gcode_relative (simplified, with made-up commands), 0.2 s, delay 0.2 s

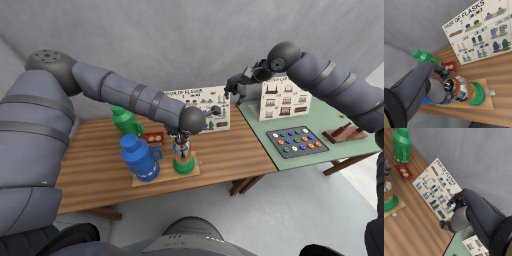R 574 -129 1156, 0 0 -100, 80 59 0, 27, tips 15 17 124, 15 76 125, 7 43 74, -10 40 66, -21 39 59. L 449 74 1052, 0 0 -100, -80 -60 0, 31, tips 14 -23 124, 23 -68 125, 6 -70 124, -10 -43 56, -22 -42 51. Base. Camera 128 6 1482, 65 5 -76, 7 -100 0

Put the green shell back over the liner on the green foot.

T1 G91 G1 X0.0 Y0.0 Z0.0 A0.0 B0.0 C0.0 S27.5
T2 G91 G1 X-0.6 Y-0.1 Z-3.5 A0.0 B0.0 C0.0 S17.4
T2 M100 (thumb) -2.1 23.5 9.7
T2 M100 (index) 0.8 -12.9 4.7
T2 M100 (middle) 0.3 -11.5 4.6
